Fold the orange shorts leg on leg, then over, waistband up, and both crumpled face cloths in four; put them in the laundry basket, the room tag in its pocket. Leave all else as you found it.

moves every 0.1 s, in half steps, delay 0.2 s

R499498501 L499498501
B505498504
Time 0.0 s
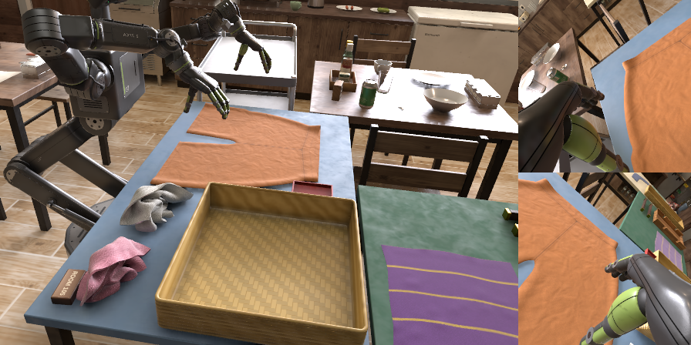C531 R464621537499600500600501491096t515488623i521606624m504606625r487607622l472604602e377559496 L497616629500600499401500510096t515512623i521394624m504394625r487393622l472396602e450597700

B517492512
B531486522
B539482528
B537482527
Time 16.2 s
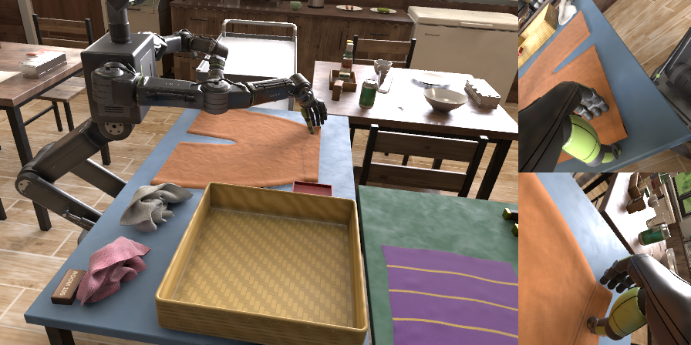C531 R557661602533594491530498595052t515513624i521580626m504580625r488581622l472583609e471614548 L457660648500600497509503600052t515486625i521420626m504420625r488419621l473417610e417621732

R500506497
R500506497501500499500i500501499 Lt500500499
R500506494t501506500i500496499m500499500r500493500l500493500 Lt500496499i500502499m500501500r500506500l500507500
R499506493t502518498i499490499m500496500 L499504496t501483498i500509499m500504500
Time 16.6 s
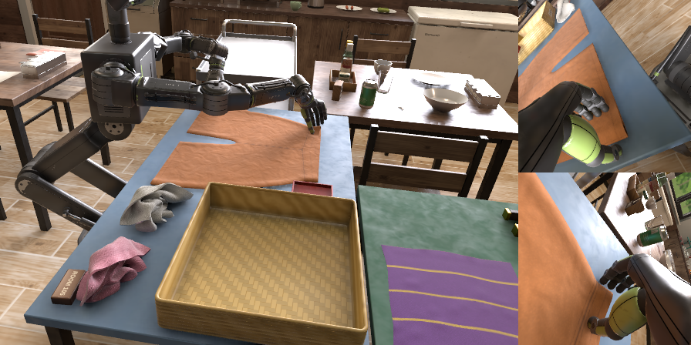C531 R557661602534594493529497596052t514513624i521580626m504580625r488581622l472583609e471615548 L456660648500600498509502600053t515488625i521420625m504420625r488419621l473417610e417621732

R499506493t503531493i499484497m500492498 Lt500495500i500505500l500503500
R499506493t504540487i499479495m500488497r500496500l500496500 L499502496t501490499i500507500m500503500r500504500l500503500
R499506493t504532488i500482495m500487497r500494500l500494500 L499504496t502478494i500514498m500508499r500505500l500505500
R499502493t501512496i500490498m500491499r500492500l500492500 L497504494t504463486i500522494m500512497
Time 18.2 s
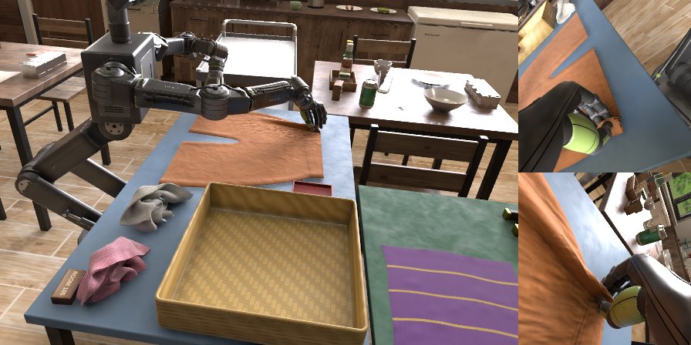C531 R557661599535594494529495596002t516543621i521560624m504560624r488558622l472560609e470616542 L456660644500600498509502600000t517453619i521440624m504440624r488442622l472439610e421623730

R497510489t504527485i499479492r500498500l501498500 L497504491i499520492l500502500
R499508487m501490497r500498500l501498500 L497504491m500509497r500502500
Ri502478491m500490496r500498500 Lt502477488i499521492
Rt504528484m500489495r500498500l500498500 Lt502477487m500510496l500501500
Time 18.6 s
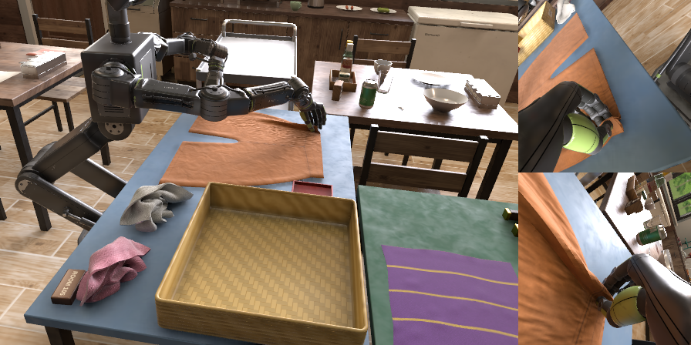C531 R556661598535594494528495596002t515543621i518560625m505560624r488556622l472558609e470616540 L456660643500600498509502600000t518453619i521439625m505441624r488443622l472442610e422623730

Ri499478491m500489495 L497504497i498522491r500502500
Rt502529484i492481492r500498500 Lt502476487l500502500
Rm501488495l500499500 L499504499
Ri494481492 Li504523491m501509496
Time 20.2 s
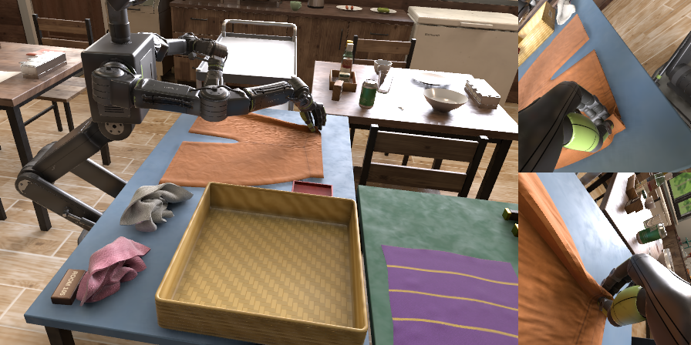C531 R556661597534594494529496595000t513544621i519559626m503560626r488552622l472553609e470615538 L456657641499600499509501600000t518452620i519439626m504445624r488448622l472446610e426623728

R496466490504504499500t504516494i501485495m501491497 L492442460t502474485r500501500
R496470490503504500500t504511496i502487496m501492497 L492444458503500500500
R496474490r500499500 L490446456
R496476493t503513495l500499500 L490446453l500501500
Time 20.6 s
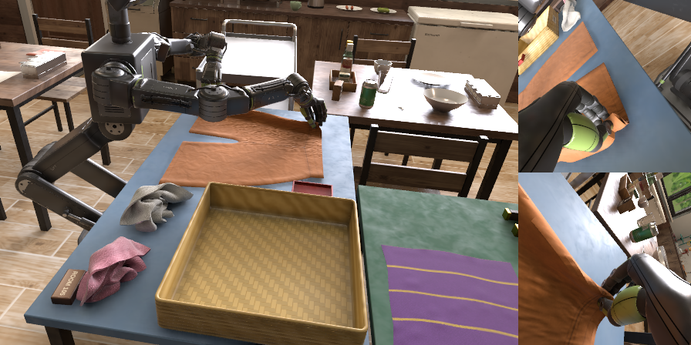C531 R556655595534594495532493594001t513543622i520559626m503560626r488552622l472553609e470613535 L455646633500600500510500600000t518452620i518439626m503447624r488448622l472446610e436621722

R496476490 L490448453i502527489m502508496
R496476490 L491450450
R494478489 L491452448
R493482490m501492497 L489452446499500499500t502474484r500501500
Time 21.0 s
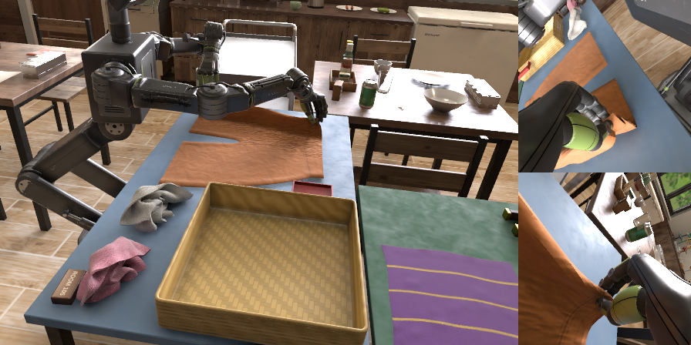C531 R555650593534594495533493594001t514543622i522558626m503559626r488551622l472552609e469611533 L453635624500600501510499600000t518451620i518438626m504446624r488449622l472447610e448617713

R494484491 L491456450
R496486493 L490462456e534466458
R496490493 L492472466e521472468
R497494494 L493482476
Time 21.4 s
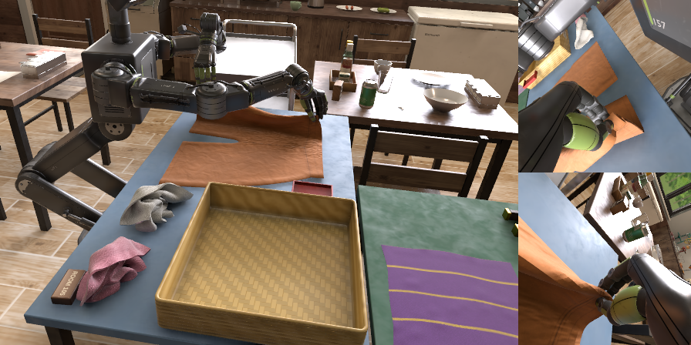C531 R554646591534594495533493594001t514542622i522558626m504559627r488551622l472552609e469609531 L451625613500600501510499600000t518452620i518439626m504446624r488450622l472447610e458610702

R497494497 L496490487
hold
hold
L497498500
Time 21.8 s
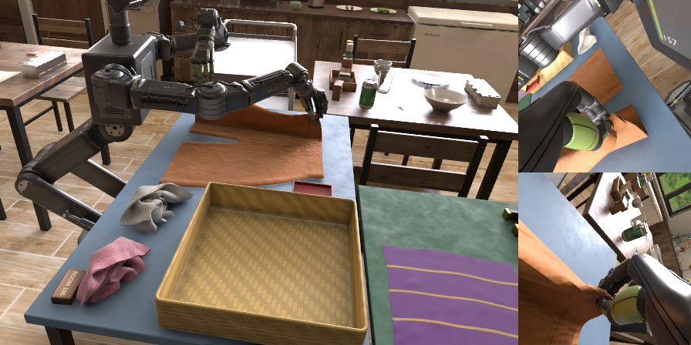C531 R554645590534594495533493594001t515542622i522558626m504559627r488551622l472552609e469610531 L450622608500600501510499600000t518452620i518439626m504446624r488450622l472447610e460607699

hold
hold
hold
hold
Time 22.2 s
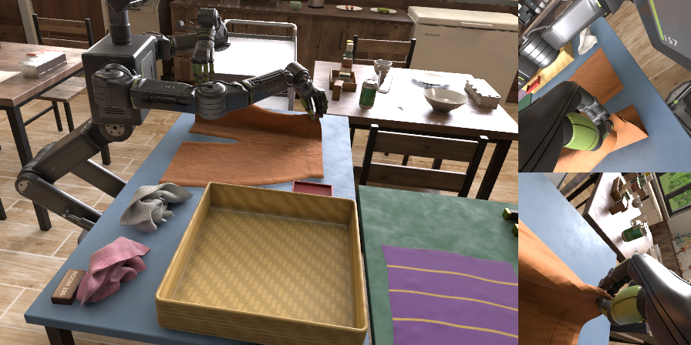C531 R554646590534594495533493594001t515542622i522558626m504559627r488551622l472552609e469610531 L450622608500600500510499600000t518452620i518439626m504446624r488450622l472447610e460607699

hold
hold
hold
hold
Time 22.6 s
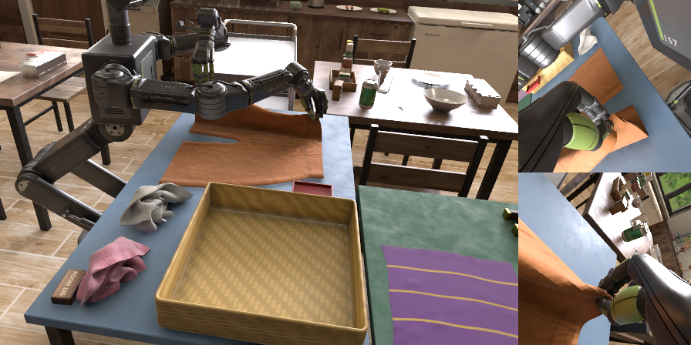C531 R554646590534594495533493594001t515542622i522558626m504559627r488551622l472552609e469610531 L450622608500600500510500600000t518452620i518439626m504446624r488450622l472447610e460607699

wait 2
B500499500
B499493500
B498482500
R497498494501500499500 B496468501
Re496494499 B495456501
B494447501
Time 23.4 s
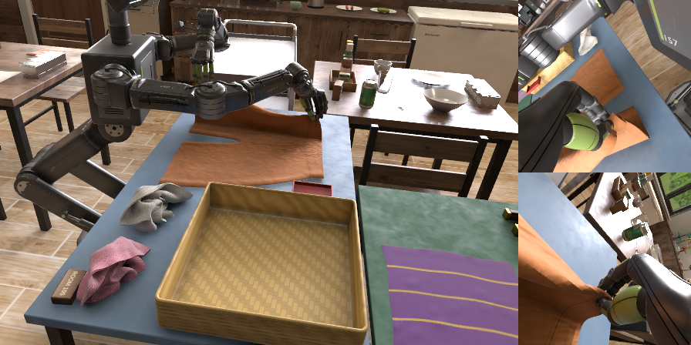C531 R554646587534594495533493594001t515542622i522558626m504559627r488551622l472552609e468610523 L450622605500600500510500600000t518452620i518439626m504446624r488450622l472447610e459607692

B493441500
B493436501
B493437501
B493440501
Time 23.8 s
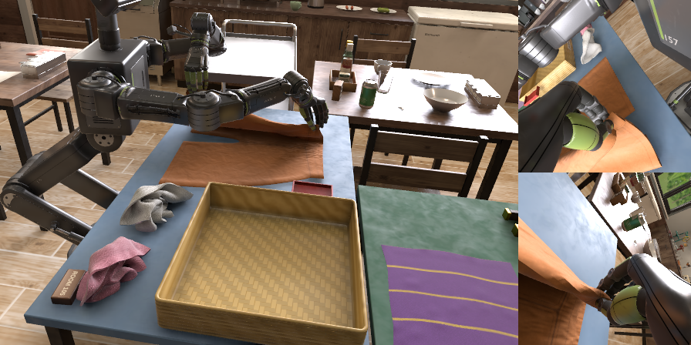C531 R551646562534594496533492594001t515542622i522558626m504559627r488551622l472552609e465609498 L447622580500600500510500600000t518452620i518439626m504446624r488450622l472447610e455607668

B493445500
B495454501
B496465501
B497477500
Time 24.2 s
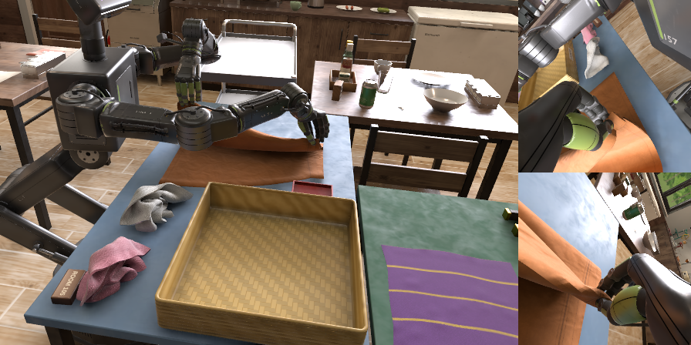C531 R548646537534594496533492594001t515542622i522558626m504559627r488551622l472552609e463609475 L444622555500600501509499600000t518452620i518439626m504446624r488450622l472447610e452607644

B499490500
hold
hold
hold
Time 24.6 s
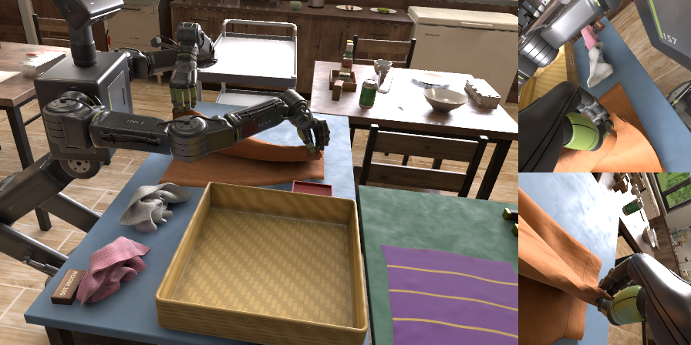C531 R547646529534594496532492594001t515542622i522558626m504559627r488551622l472552609e462609469 L443622547500600501509499600000t518452620i518439626m504446624r488450622l472447610e451607639

R497496494
hold
hold
hold
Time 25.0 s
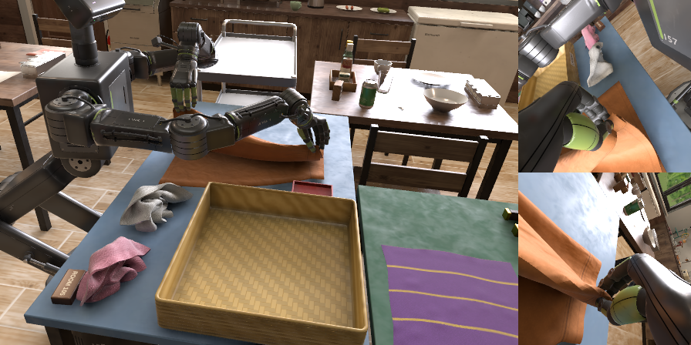C531 R547646530534594496532492594001t515542622i522558626m504559627r488551622l472552609e462609469 L443622547500600500509500600000t518452620i518439626m504446624r488450622l472447610e452607638

hold
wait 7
R497498497 L496500493
L494502486
R497500494 L493504473
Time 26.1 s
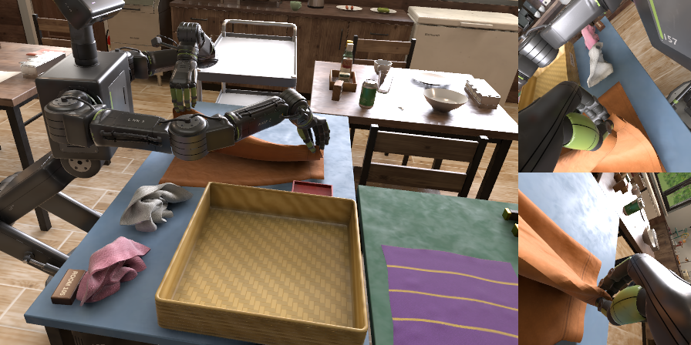C531 R547646530534594496532492594001t515542622i522558626m504559627r488551622l472552609e462609469 L443622547500600500509500600000t518452620i518439626m504446624r488450622l472447610e452607638

R496502493 L492508463500502500500
R494504491501498499500 L490514456
R496504490 L489518452499502499500
R496504490 L488522450499502499500
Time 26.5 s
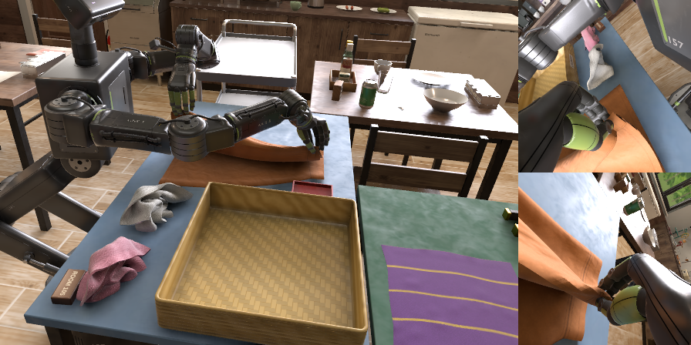C531 R547646529534594496532492594001t515542622i522558626m504559627r488551622l472552609e462609468 L442624541500600501510499599000t518452620i518439626m504446624r488450622l472447610e455607632

R494506491 L488524453500502500500
R494506491500498500500 L489524457500502500500
R494506491 L489526460
R496508493 L490528462499502499500
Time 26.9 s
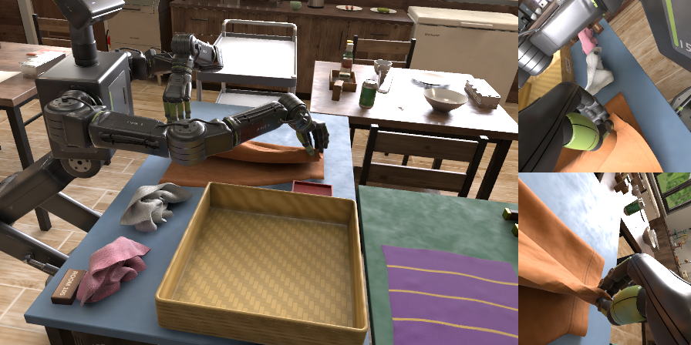C531 R546648527535594497531492595001t515542622i522558626m504559627r488551622l472552609e461611465 L440629531500600501511499599000t518452620i518439626m504446624r488450622l472447610e459608622

R496508493 L490528465
R496508493 L492532469499502501500
R494508494501498499500 L492534469
R496510496 L492538472
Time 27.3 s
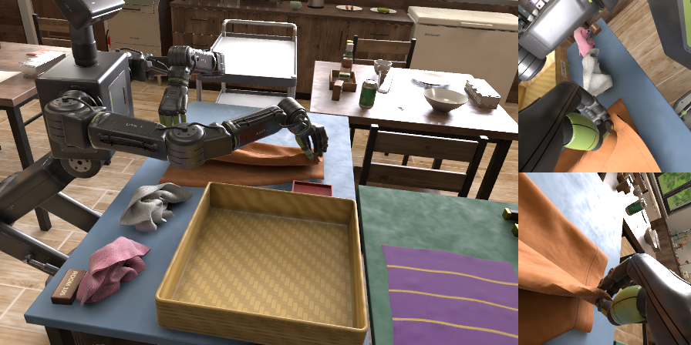C531 R545650525535594497531492595001t515542622i522558626m504559627r488551622l472552609e460612464 L438636523500600500513500599000t518452620i518439626m504446624r488450622l472447610e461611615

R497510494500500500500 L493540473
R496510496 L495542474
R494512494 L493544476
R496512496 L493542482e500518486
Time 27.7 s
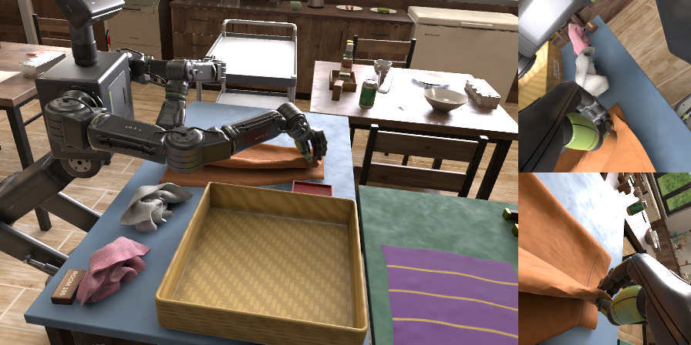C531 R545653524535594498530491595001t515542622i522558626m504559627r488551622l472552609e460614462 L437644516499600500513500599000t518452620i518439626m504446624r488450622l472447610e462616610

R497510497 L493536484
R497506500 L496526490
R497502500 L497516494
R497500500
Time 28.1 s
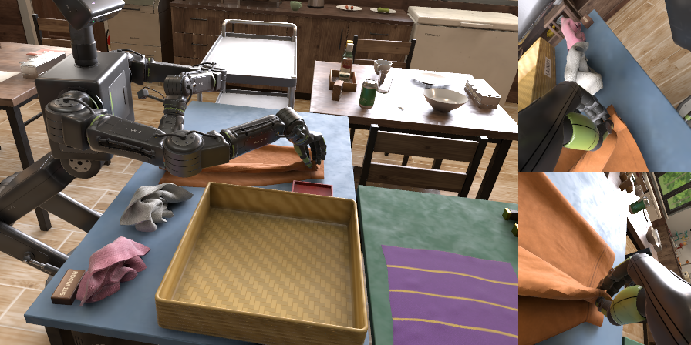C531 R545656523535594498530491595001t515542622i522558626m504559627r488551622l472552609e460616461 L436653512499600500513500599000t518452620i518439626m504446624r488450622l472447610e462620607

hold
hold
hold
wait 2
R499496504 L499498504
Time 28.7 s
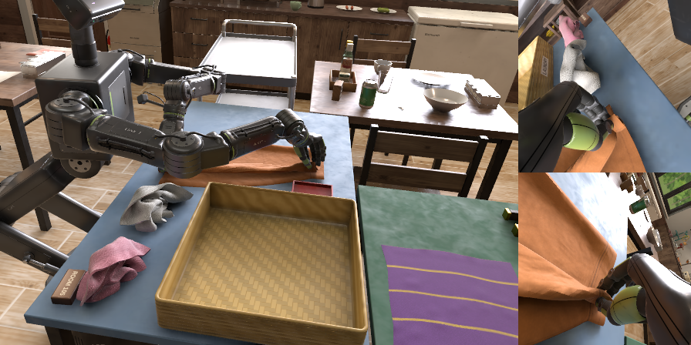C531 R544656523535594498530491595001t515542622i522558626m504559627r488551622l472552609e460616461 L436655512500600500513500599000t518452620i518439626m504446624r488450622l472447610e462621607

hold
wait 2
R497498500 L497500500
R499500499t502513495 L497502500t502474485i502525490
R497502497t502509497i498490497m500494497r500501500l500502500 L497502497t500482491i502523491m500506497r500498500l500499500
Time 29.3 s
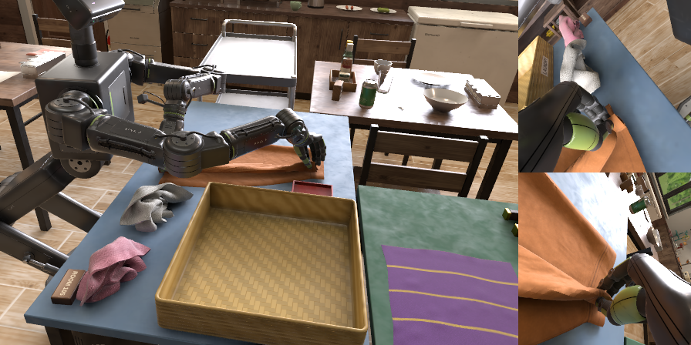C531 R544656523535594498530491595001t515542622i522558626m504559627r488551622l472552609e460616461 L436655512500600500513500599000t518452620i518439626m504446624r488450622l472447610e462621607

R496502496t501499500i498497498m500498498r500506500l500507500 L499502496t498500500i503512496m500499500r499493500l500495500
R496500493t501492502i499502499m500501499r500508500l500509500 L499504493t496514504i503503499m500494501r500490500l500490500
R497500491t501490502i500504499m501503499r500510500l500508500 L497502491t494517504i501500499m500491502r500492499
R494498491t500490501i500506500m501505499r500508500l500507500 L497500491t495519503i501497499m500490501r500493500l500494500
